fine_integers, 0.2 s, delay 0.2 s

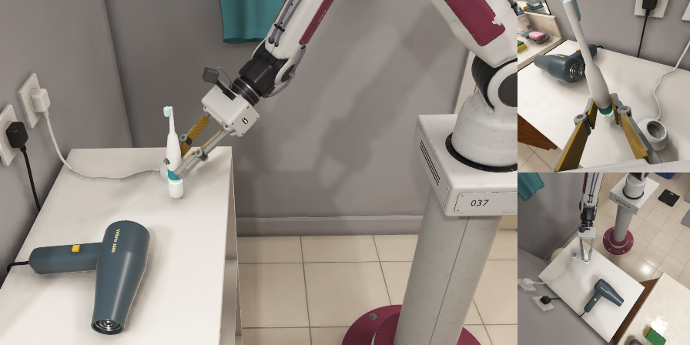R 100 -642 94, 45 -69 -57, -79 -60 11, 26. Camera 919 -481 684, -80 0 -60, 1 100 -1
9984,-64225,9406,21902,-10088,10666,2635

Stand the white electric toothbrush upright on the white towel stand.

9512,-60133,9337,21268,-12197,10934,0
